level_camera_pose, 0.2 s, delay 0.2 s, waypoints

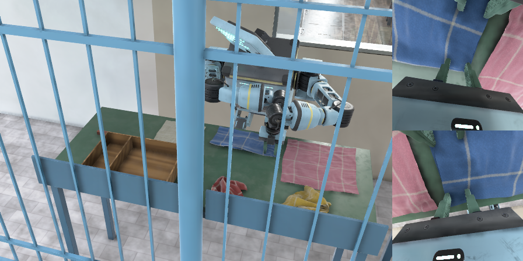R 375 1156 1579, -1 100 -4, -95 1 30, 34. L 338 1155 1478, 1 100 7, 95 1 -31, 34. Base. Camera 1170, 0 58 82, 100 0 0
R594789645499600496405501530034 L584789619501600507595501469034 B500500500

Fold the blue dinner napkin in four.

R594790645500600496405501530034 L585790619501600507595501469034
